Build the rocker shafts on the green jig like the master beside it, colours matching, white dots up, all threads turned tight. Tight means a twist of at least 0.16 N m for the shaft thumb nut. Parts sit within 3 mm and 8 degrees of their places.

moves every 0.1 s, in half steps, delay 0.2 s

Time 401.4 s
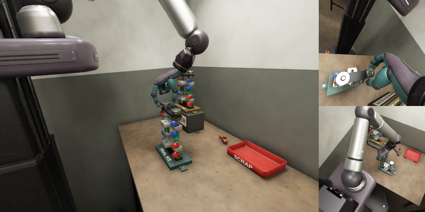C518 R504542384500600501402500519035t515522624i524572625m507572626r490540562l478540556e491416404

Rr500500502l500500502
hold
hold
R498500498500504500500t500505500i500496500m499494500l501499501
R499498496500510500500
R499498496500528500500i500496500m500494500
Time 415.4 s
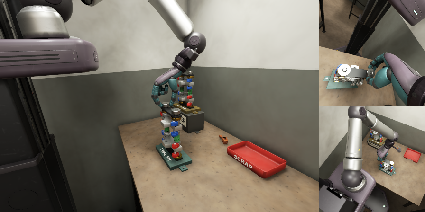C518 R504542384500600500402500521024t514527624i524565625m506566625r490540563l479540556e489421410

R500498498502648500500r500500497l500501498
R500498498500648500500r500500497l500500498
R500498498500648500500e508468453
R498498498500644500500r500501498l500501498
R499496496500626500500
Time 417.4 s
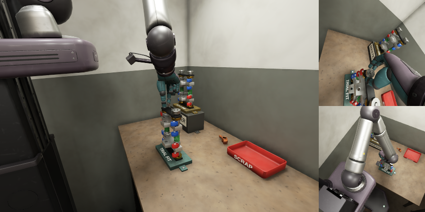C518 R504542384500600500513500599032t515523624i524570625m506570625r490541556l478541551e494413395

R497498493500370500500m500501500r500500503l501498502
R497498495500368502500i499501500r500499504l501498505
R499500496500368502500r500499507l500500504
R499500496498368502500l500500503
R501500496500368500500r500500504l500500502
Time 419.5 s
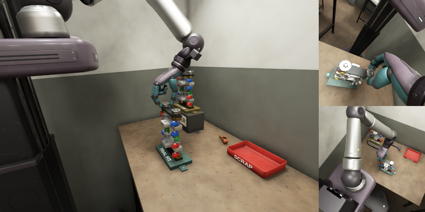C518 R504542384500600500400500498028t515523624i524566625m506567626r490540566l479539559e485421415

R500498498500628500500t501515497i499496499m500493498r500500497l500500497
R500498498502632500500t501514497m500492497
R498498498502632500500t502514496i499494498m500491496r500500497
R498498498502632500500t502516496i499493498r500500497l501501498
R500498498500632500500m499491497r500500497l501501498
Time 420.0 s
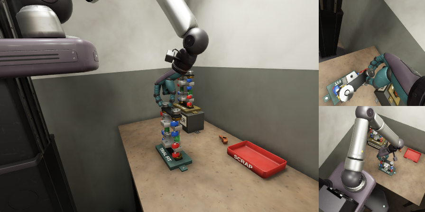C518 R504542384500600500428500569025t514526624i524566625m507567625r490540564l479540557e492419405

R500498498500632500500m499491497r500500497l501501498e503472460
R500498498500630498500r500500497l500500498
R499498496500612498500
R499498496500590498500t502517495r500501497l500500498
R499498496500558500500
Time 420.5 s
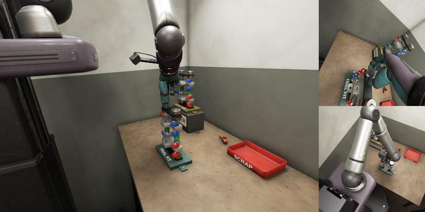C518 R504542384500600500510500600024t515526624i524565625m506566625r490540559l479541554e494414396

hold
Rr499501499l500501499
hold
hold
Rr500502499
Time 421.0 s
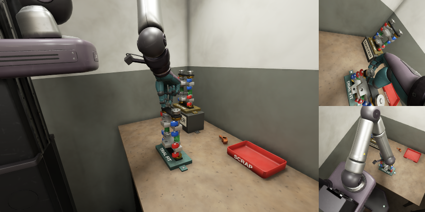C518 R504542384500600500541500591024t515527624i524566625m506566625r490541557l479541552e494411394

Rt501512497i499494498m500493497r500501499
R498498498500496500500t500504499i500498499m500498499r500500499
R498498498500490500500t500499500i500501500m500501500r500499501e501504508
R498498500500474500500t500497500i500503500m500503500
R498500500500454500500t500496500i500504500m500504500
R498500500500426500500m500503500
R498500498500400500500
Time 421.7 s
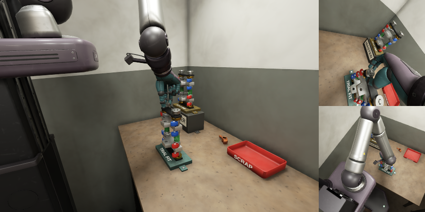C518 R504542384500600500534500594029t515525624i524568625m506569625r490541557l478542551e494412394

R498500498500384500500m500501500r500500503l500499501e501526529
R499498496500376500500
R499498496500374500500r500499503l500498505
R499498496500372500500r500500502
R499500496500372502500r500500502
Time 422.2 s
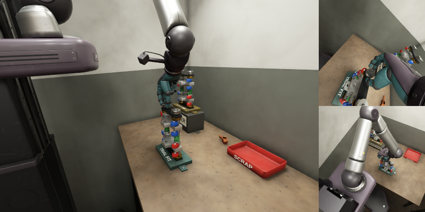C518 R504542384501600500456500590034t515522624i524571625m506572626r490541560l478540553e494416400

R499500496500372502500r500500502
R498498498500372502500r500500502l501500502
R498498498498376500500r500500502
R498498498498392500500r500500502
R500498498500416500500r500500502l500500502
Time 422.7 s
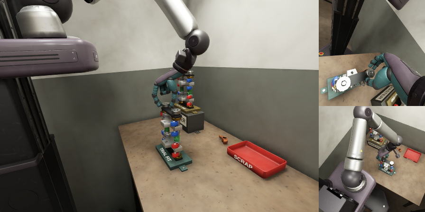C518 R504542384500600501405500531034t515522624i524571625m506572626r490541563l479539557e490420408

R500500498500446500500r500500502
hold
Rr500499501
hold
hold
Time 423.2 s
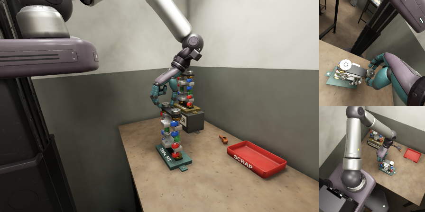C518 R504542384500600500401500484034t515522624i524571625m506572626r490541566l478539560e483421416

R499498496500504500500t500504501i500496501m501495500
R499498496500510500500
R499498496500526500500t500504500i500495500m500495500
R499498496500546500500t500502499i499498499m500499499
R499498496500574500500t501508498i499496499m500497499r500500499l500500499
R499498496500600500500t502514496i499494498m500494497r500500497l501500497
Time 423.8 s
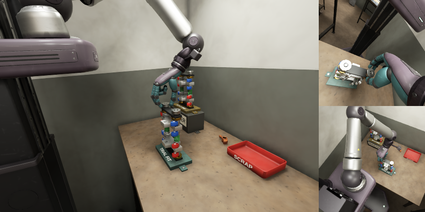C518 R504542384500600500401500489028t515525625i524567626m507568626r490540566l478539560e484421416

R498498498502616500500t502517495i499493498m499492497
R498498498502624500500t503518495i499492498r500500497
R498498498502628500500m500492497r500500497l501500497
R498498498500624500500
R500498498500602500500r500500497
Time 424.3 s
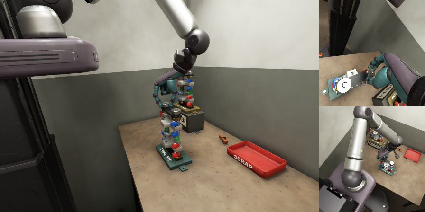C518 R504542384500600500414500551024t514527624i524566625m506566625r490540563l479539557e491420407

R500498498500576500500r500500497l500500498
R498498498500558500500
R498498498500548498500
R498498498500544498500r500501498l500501498e500490490
R498498498500546498500
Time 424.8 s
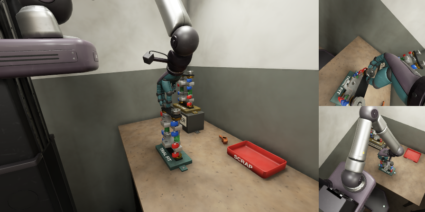C518 R504542384500600500464500593024t515527624i524566625m507566625r491540559l479539553e494416398

R498498498500568500500
R498498498500590500500r499501499l500501499
R498498498500594500500
R498498498500582500500e493486493
R499498496500554500500r500502500l500501500
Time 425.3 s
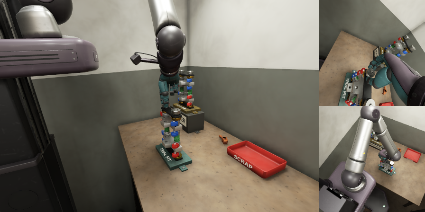C518 R504542384500600500505500600024t515527624i524566625m507566625r490541557l479541551e494413395

hold
hold
hold
hold
hold
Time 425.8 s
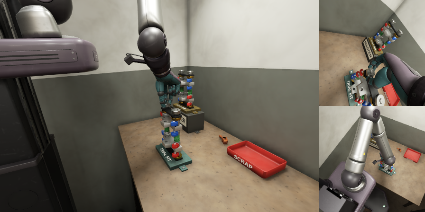C518 R504542384500600500541500591024t515527624i524566625m507567625r490543556l478542551e494412394

R498498498500498500500t501508498i499496499m500496499
R498498500500492500500t500499500i500499500m500499500
R498500500500476500500t500498500i500502500m500502500
R498500500500456498500t500496500i500504500m500504500
R498500498500426500500
R498500498500402500500e505520517
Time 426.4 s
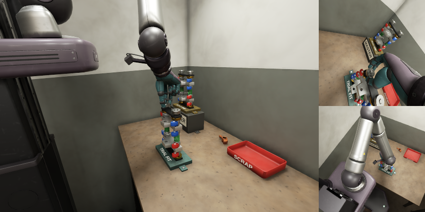C518 R504542384500600500537500593027t515525624i524567626m507567625r490543556l478542551e494412394

R498498498500386500500i500502500r500498504l500500502
R499498496500380500500r500499504l501498505
R499498496500376502500m500501500r500497505l500499503
R497500495500376502500t500499500r500499506l501498505
R499500496500376502500
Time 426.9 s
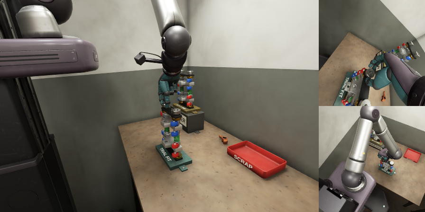C518 R504542384501600500466500594034t515523624i524572625m507571625r490541560l478541554e494416399

R498500498500378500500
R498498498500394500500r500500502l500500502
R498498498500416500500
R499498496498448500500
hold
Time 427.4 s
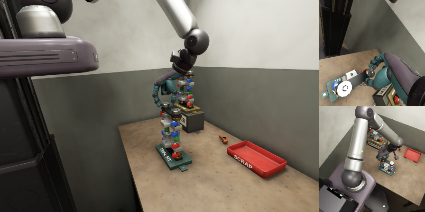C518 R504542384500600501408500540035t515522624i524572625m507572625r490540566l479539559e490420408

R500500498500490500500
hold
hold
hold
R498498498500504500500t500505500i500495500m500494500
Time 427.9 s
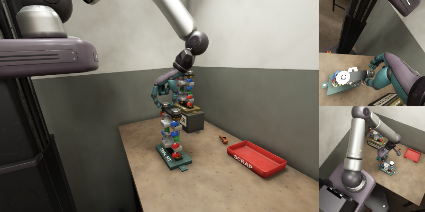C518 R504542384500600500403500523035t515522624i524572625m507572625r490540566l479539559e489420410

R499498496500510500500t500510500m500490500
R499498496500528500500i500495500m500495500
R499498496500550500500t500498500i500494500m499500500
R499500496500584500500t501501500i500497500m499498499e522494465
R498500498500612500500t502513497i499495498m499492497r500500499l500500499
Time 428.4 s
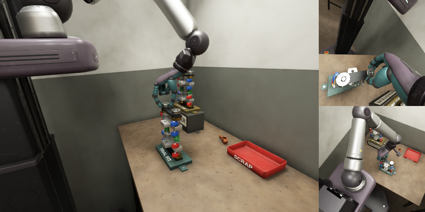C518 R504542384500600500405500532026t514526625i524567626m507567626r490540566l479539559e489420409

R500500498500630500500t503524493i498492497m500488496r500500497l500500497
R498498498500476500500t503525492i498491497m500488496l501500497
Rt502523493r500500497
Rr500500497l501501498
Rr500500497l500500498
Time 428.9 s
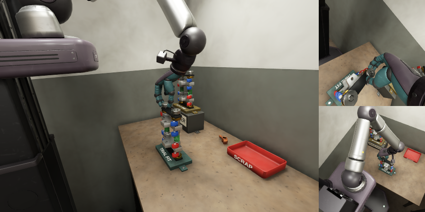C518 R504542384500600500426500568024t515527624i524565625m506566625r490540563l479539557e493418402

Rr500500497l500500498
R499498496500498500500t501527491i498489497m500487495r500500497l500500498
R499498496502504500500t501530489i498487496m500486494l500501498
R499498496502512500500t501531488i498486496m499485494r500501497l500501498
R497498495502524500500l500501498
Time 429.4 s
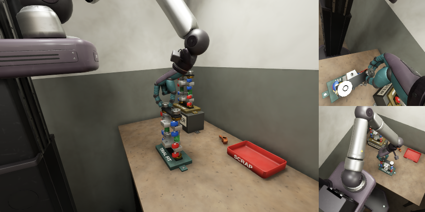C518 R504542384500600500414500551023t516527624i524565625m506566625r490540559l479540554e491419406

R499498496500536500500
R498498498500544500500m500484493r499501499l500501499
R498498498500548500500
R498498498500550500500
R498498498500546500500r500502499
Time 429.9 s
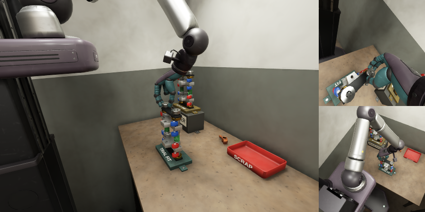C518 R504542384500600500426500568023t514528624i524565625m505566626r490541557l478542551e493419404

R498498498500538500500
R498498498500528500500
R498498498500522500500
R498498498500518500500
R498498498500516500500
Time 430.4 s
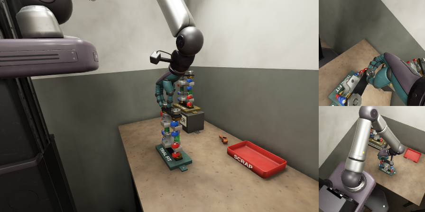C518 R504542384500600500447500585023t514528624i525565625m505566626r490543556l478542551e494417400

R498498498500520500500
R498498498500528500500
R498498498500534500500
R498498498500526500500
hold
